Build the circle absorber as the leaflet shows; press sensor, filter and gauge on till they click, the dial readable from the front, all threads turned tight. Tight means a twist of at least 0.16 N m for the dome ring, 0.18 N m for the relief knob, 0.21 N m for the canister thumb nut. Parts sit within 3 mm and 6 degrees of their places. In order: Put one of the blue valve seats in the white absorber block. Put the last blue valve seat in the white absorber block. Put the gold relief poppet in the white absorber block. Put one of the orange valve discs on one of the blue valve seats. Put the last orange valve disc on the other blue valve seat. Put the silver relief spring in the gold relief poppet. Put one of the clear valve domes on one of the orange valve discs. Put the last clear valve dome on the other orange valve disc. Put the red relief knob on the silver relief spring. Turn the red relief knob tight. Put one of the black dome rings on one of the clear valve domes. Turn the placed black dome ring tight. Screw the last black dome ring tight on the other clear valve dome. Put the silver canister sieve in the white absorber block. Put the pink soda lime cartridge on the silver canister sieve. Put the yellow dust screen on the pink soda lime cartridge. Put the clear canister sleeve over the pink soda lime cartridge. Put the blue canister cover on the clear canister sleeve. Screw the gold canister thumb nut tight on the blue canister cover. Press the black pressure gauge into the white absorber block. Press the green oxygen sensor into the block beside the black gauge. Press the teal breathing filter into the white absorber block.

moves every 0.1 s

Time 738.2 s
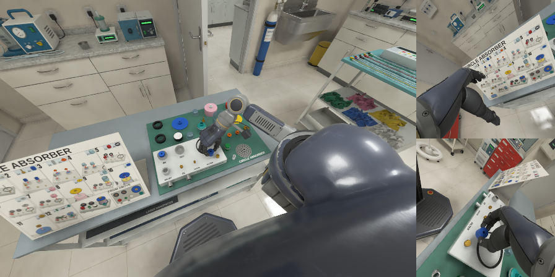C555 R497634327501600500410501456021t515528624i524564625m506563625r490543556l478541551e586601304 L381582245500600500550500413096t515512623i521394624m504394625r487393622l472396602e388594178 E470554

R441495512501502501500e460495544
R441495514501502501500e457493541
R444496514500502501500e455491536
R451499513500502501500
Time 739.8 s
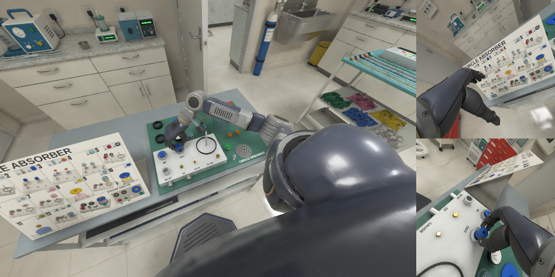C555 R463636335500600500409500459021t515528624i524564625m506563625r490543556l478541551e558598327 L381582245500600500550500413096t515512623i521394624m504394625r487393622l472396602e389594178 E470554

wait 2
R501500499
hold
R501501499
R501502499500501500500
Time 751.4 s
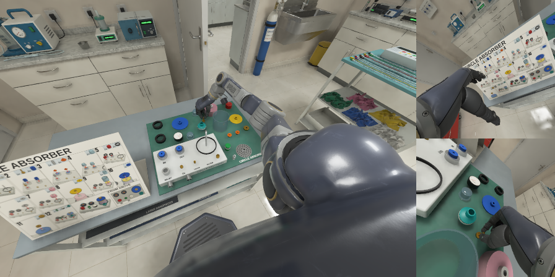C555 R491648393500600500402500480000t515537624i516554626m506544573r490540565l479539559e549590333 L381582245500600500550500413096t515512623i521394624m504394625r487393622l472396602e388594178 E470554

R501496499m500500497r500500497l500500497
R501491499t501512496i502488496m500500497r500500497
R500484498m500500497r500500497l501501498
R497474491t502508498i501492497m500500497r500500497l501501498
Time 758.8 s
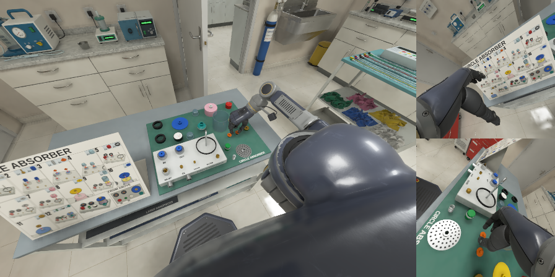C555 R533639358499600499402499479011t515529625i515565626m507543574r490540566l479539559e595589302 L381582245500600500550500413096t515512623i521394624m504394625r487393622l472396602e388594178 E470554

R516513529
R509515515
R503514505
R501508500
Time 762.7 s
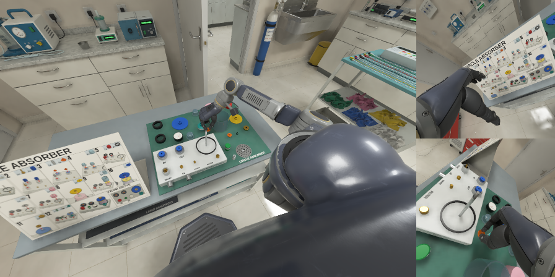C555 R494636361500600500402500479000t515536624i516555626m507545563r490543556l478542551e580588320 L381582245500600500550500413096t515512623i521394624m504394625r487393622l472396602e388594178 E470554

R445492477e475498518
R447492473e475497517
R449492470e473496517
R451492466e472496516
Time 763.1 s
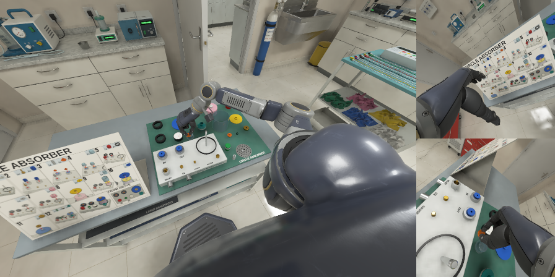C555 R471633349500600500402500479000t515536624i516555626m507545563r490543556l478542551e569586328 L381582245500600500550500413096t515512623i521394624m504394625r487393622l472396602e388594178 E470554

R453492463e470497514
R455493461e467494514
R457494462
R463497468
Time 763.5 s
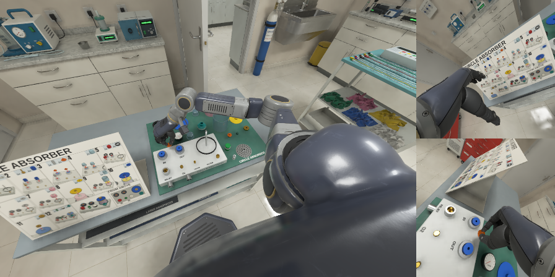C555 R451630333500600500402500479000t515536624i516555626m507545563r490543556l478542551e555584335 L381582245500600500550500413096t515512623i521394624m504394625r487393622l472396602e388594178 E470554

R471501475
R484506485
R494508493
R499506498
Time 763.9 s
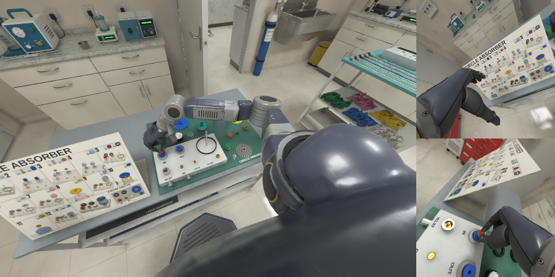C555 R444633327500600500402500479000t515536624i516555626m507545563r490543556l478542551e547585336 L381582245500600500550500413096t515512623i521394624m504394625r487393622l472396602e389594178 E470554

R501504500
hold
hold
R501499499
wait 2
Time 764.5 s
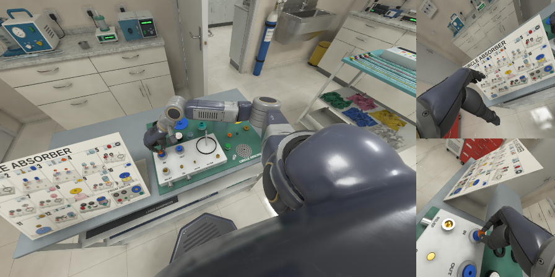C555 R444633327500600500402500479000t515536624i516555626m507545563r490543556l478542551e547586336 L381582245500600500550500413096t515512623i521394624m504394625r487393622l472396602e389594178 E470554

R502501499501500502500e504499500
R503501499503500505500
R503502499503500505500
R502502498502500503500
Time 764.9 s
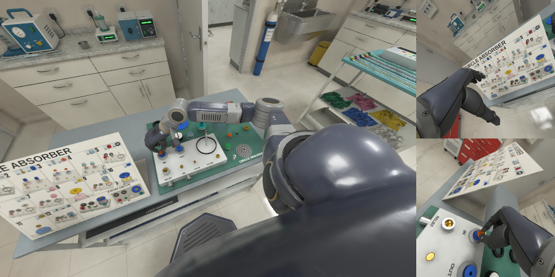C555 R444634327495600503402496479000t515536624i516555626m507545563r490543556l478542551e549587335 L381582245500600500550500413096t515512623i521394624m504394625r487393622l472396602e388594178 E470554

R501502499
R501502499
R501503500
R501502500
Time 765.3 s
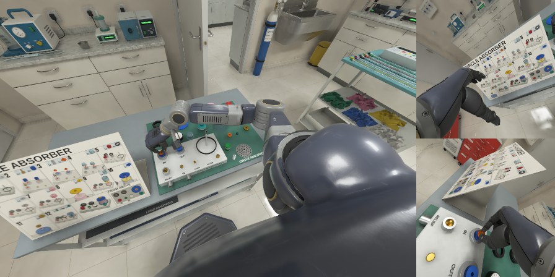C555 R444635327494600504402495479000t515536624i516555626m507545563r490543556l478542551e550587334 L381582245500600500550500413096t515512623i521394624m504394625r487393622l472396602e388594178 E470554

R501501499500500501500
R501500499
hold
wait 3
R502499500
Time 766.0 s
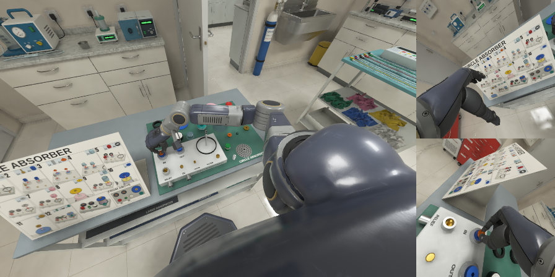C555 R444636327493600504402494479000t515536624i516555626m507545563r490543556l478542551e550588334 L381582245500600500550500413096t515512623i521394624m504394625r487393622l472396602e388594178 E470554

hold
hold
hold
R501502500
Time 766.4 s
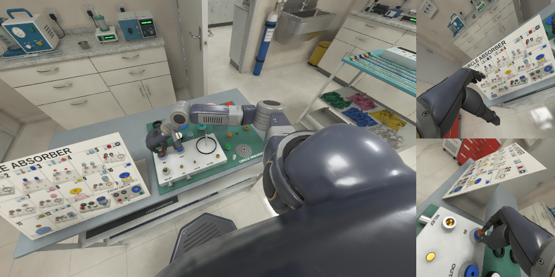C555 R445636327493600504402494479000t515536624i516555626m507545563r490543556l478542551e550588334 L381582245500600500550500413096t515512623i521394624m504394625r487393622l472396602e388594178 E470554

R501503500
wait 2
R501500499
hold
Rt502509498i502491497
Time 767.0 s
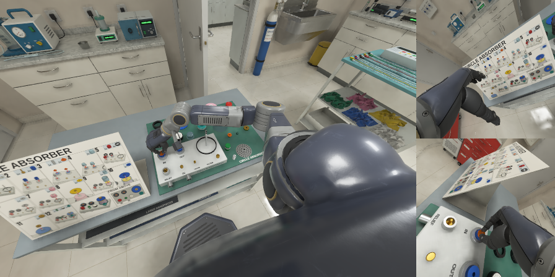C555 R444637327493600504402494479000t515536624i516555626m507545563r490543556l478542551e550589334 L381582245500600500550500413096t515512623i521394624m504394625r487393622l472396602e388594178 E470554

R501500500t501503499i501497499
Rt500499500i500501500
Rt500498500i499502500
Rt500497500i499503500
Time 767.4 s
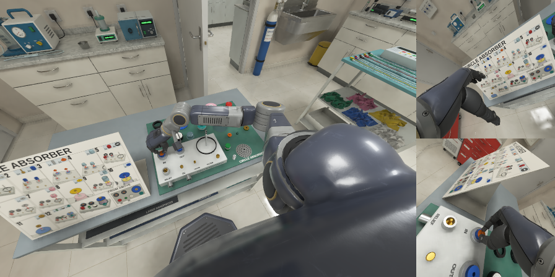C555 R444637327493600504402494479001t515535624i516557626m507545563r490543556l478542551e550589334 L381582245500600500550500413096t515512623i521394624m504394625r487393622l472396602e388594178 E470554

R501493500t500496500i499504500
R503486501500501500500i500505500m500500502r500499502l500499501
R508483505500505500500t500496500i499507500m500499507r500498506l501498505
R514484511500511499500m500500505r500499504l500499504
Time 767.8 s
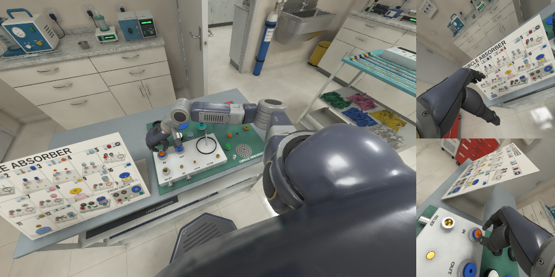C555 R446632328494600504402494482008t515530624i516562626m507544566r490542558l478540553e552587334 L381582245500600500550500413096t515512623i521394624m504394625r487393622l472396602e389594178 E470554

R523490520500519499500m500500503r500497504l500499503e522492497
R531497527500526500500t500499500m500498504r500498504l500500502e530496492
R536501531499530500500m499498504
R539502533499532499500m499500505l501500502
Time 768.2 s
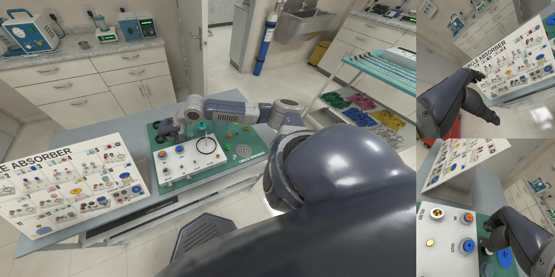C555 R458630339496600505402495519010t515529624i515566626m507542571r490539564l478540556e564586331 L381582245500600500550500413096t515512623i521394624m504394625r487393622l472396602e389594178 E470554

R540502534499534499500m500501502r500500502
R541501532499534499500r500501501l500500502e523507485
R543501528499534500500m500501501r500501501e521506485
R545502524499534500500
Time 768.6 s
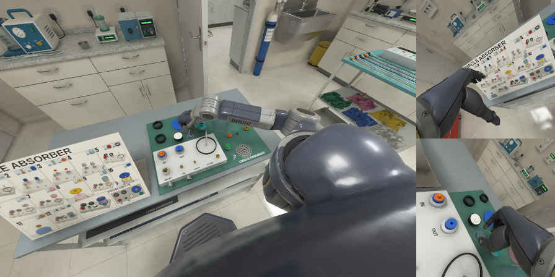C555 R476631353499600504424496565011t515529624i515566626m507543574r490540565l478540559e575589323 L381582245500600500550500413096t515512623i521394624m504394625r487393622l472396602e388594178 E470554

R547502519499534500500r500500501
R549501515499534499500l501499501
R551501512499534499500e516508482
R552502509499533500500e515505482
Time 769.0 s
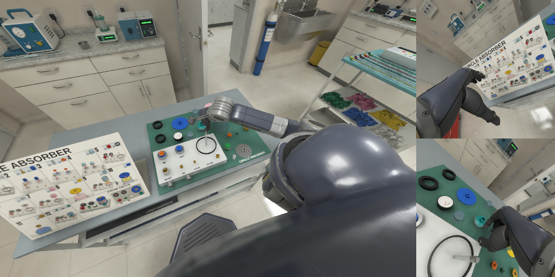C555 R498632361501600503466498594011t515529624i515566626m506544574r490540566l479539560e582594315 L381582245500600500550500413096t515512623i521394624m504394625r487393622l472396602e388594178 E470554

R552502506499533500500
R551503505499533500500
R545507504499529500500
R538513503499524500500e506508485
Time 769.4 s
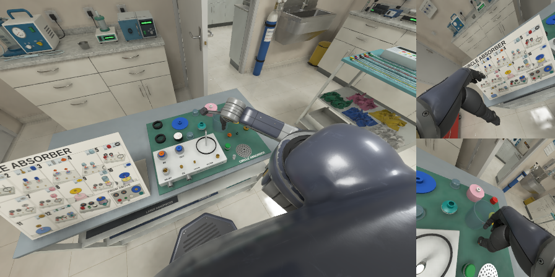C555 R519633363500600501514499599011t515529624i515566626m506544574r490540566l479539560e587598306 L381582245500600500550500413096t515512623i521394624m504394625r487393622l472396602e388594178 E470554

R526520502499516500500e504508487
R516524501499510500500e501509489
R508523500
R503517499
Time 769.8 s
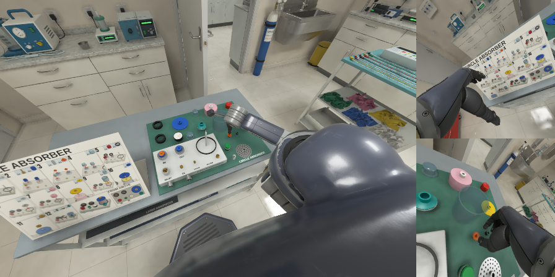C555 R527643364500600500531500595011t515529624i515566626m506544574r490540566l479539560e588602301 L381582245500600500550500413096t515512623i521394624m504394625r487393622l472396602e388594178 E470554

R500509499500500500500
hold
R500500499
hold
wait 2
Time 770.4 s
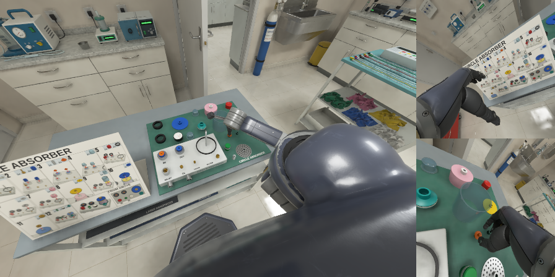C555 R527646364500600500531500595011t515529624i515566626m506544574r490540566l479539560e588603300 L381582245500600500550500413096t515512623i521394624m504394625r487393622l472396602e388594178 E470554

R501503499t500503500i500495499
R501507499t500507499i501491498m500500498r500501498l500501498
R501509499t500502499i500496499m500499500r500500499l500500499
R501508499t500502500i500498500m500500501l500500501
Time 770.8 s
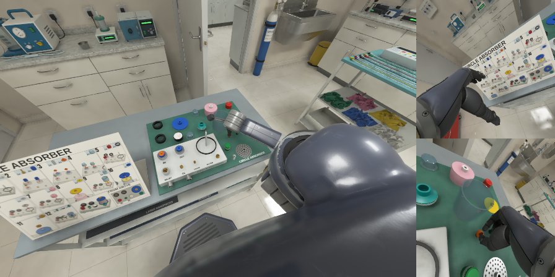C555 R527648364500600500531500595003t515533624i516559624m506544573r490540565l479539558e588604299 L381582245500600500550500413096t515512623i521394624m504394625r487393622l472396602e388594178 E470554

R500506499t500502501i500499501m500500501r500500501l500500501
R500503500t500502501i500498501
R501501500t500504500i500496500
Rt500505500i501495500
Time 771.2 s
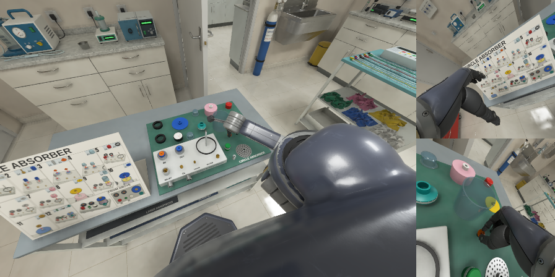C555 R528650364500600500531500595000t515535625i516557626m506544574r490540566l479539559e587605298 L381582245500600500550500413096t515512623i521394624m504394625r487393622l472396602e388594178 E470554

Rt500505500i501495500
Rt500503499i500498499
Rt501507497i501494497m500500498r500500498l500500499
Rt501511496i502489496m500500497r500500497l500500497
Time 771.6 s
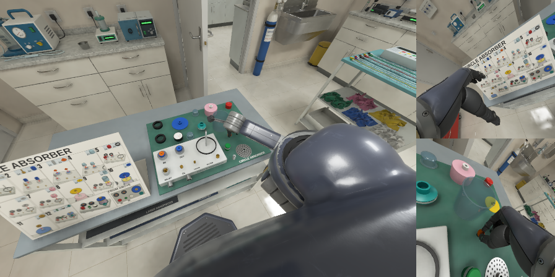C555 R528650364500600500531500595000t515537624i516556625m506544573r490540565l479539559e587605298 L381582245500600500550500413096t515512623i521394624m504394625r487393622l472396602e388594178 E470554

R500499499t501511496i502489496m500500497l501500497
R500497499i502488496m500500497r500500497
R500492499m500500497r500500497l501501498
R500486499m500500497l500500498e502494506
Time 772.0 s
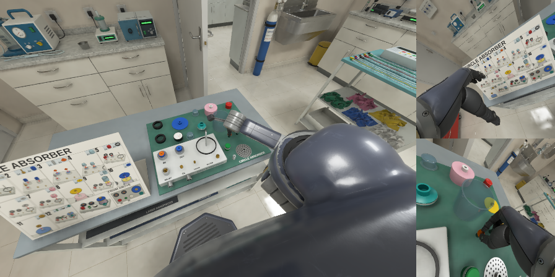C555 R527648364500600500531500595000t515537624i517556625m506544569r490540561l479540555e587604298 L381582245500600500550500413096t515512623i521394624m504394625r487393622l472396602e388594178 E470554

R496476499500498500500m500500497r500500497l500500498e502490511
R490469499500494500500t502511496i501489496m500500497l500500498e500488515
R479471499500488500500m500500497r500501497l500501498e496487518
R467477499500482500500e492488521
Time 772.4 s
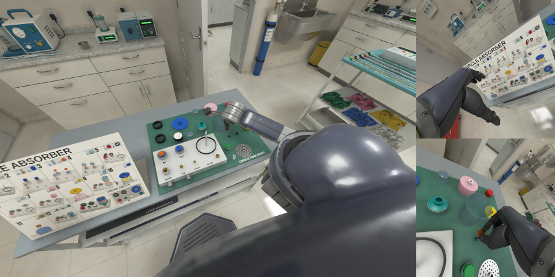C555 R520636364500600500518500598000t515536624i516556625m507544566r491541558l479540553e587600305 L381582245500600500550500413096t515512623i521394624m504394625r487393622l472396602e388594178 E470554

R456486498500475500500m500500497l500501498e488489523
R449493496500471500500i502490496m500501498r499501498e486491524
R447495493500469500500e484491523
R448495488500469501500e484491520
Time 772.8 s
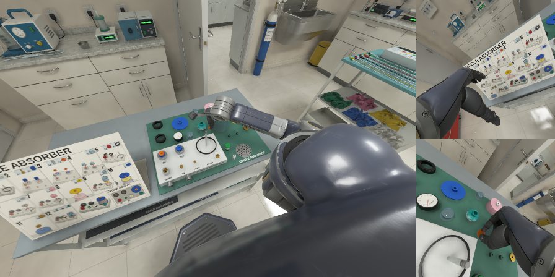C555 R498633362501600500474500597000t515536624i517556625m507545563r490542556l478541551e581595315 L381582245500600500550500413096t515512623i521394624m504394625r487393622l472396602e388594178 E470554

R451495482500469501500m500500499r500502499l500501499e485492517
R454495475500468501500e485493516
R458495469500468501500e486493514
R461495464500469501500e486493513
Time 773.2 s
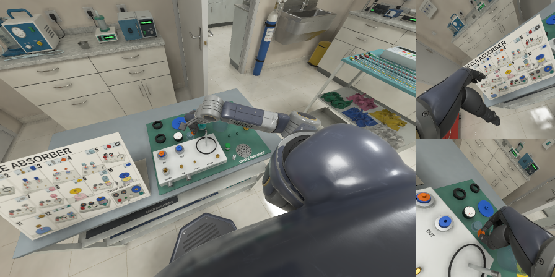C555 R480631352501600500437500577000t515536624i517556625m507545563r490543555l478542550e575591323 L381582245500600500550500413096t515512623i521394624m504394625r487393622l472396602e388594178 E470554

R465496463500472501500e484493513
R469497465500475500500
R476500472500480500500t503511497
R483504480500485501500
